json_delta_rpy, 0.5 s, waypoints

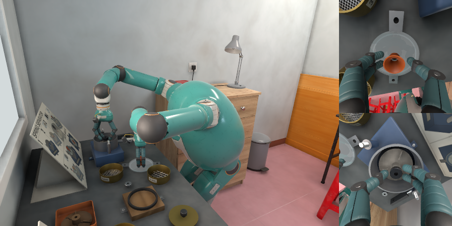R 497 -20 887, 0 0 -100, 87 -49 0, 30, tips 0 -24 145, 12 23 146, -12 23 146. L 347 116 807, -1 0 -100, -19 -98 0, 50, tips 0 34 145, 12 -33 146, -12 -33 147. Base. Camera 500 985 1348, -30 -90 -33, -95 31 2

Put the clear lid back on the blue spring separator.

{"right": {"position": {"x": 0.4, "y": -1.0, "z": 0.1}, "rotation": {"roll": 0.0, "pitch": 0.0, "yaw": 63.6}, "grip": 0.25, "thumb": {"thumb_x": 0.0, "thumb_y": 0.4, "thumb_z": -0.1}, "index": {"index_x": 0.0, "index_y": 0.6, "index_z": 0.5}, "middle": {"middle_x": 0.0, "middle_y": 1.0, "middle_z": 0.5}}, "left": {"position": {"x": 0.0, "y": 0.0, "z": -0.1}, "grip": 0.40, "thumb": {"thumb_x": 0.0, "thumb_y": 0.1, "thumb_z": 0.0}, "index": {"index_x": 0.0, "index_y": -0.2, "index_z": 0.0}, "middle": {"middle_x": 0.0, "middle_y": -0.1, "middle_z": -0.1}}, "base": {"forward": 0.1, "left": 0.0, "turn_left": 0.0}}
